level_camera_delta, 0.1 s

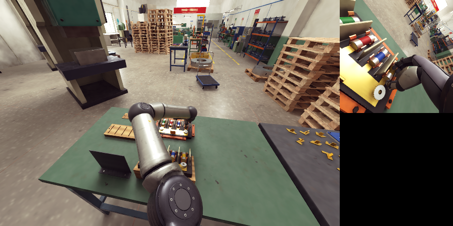R 116 553 576, -1 100 -4, 18 4 98, 30, tips 13 17 104, 20 59 104, 5 60 104, -8 33 55. Base. Head -80 38. Camera 1457, 0 61 79, 100 0 0

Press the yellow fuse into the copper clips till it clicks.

R500508496495500501503t500500500i500503502m500502501r500500500 B500500500
